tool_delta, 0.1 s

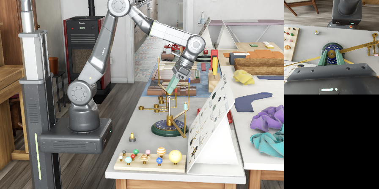R 106 469 1663, -50 87 -3, -6 0 100, 27. Camera 1435, -1 28 96, 100 2 0

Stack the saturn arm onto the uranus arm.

R493500513500500500488
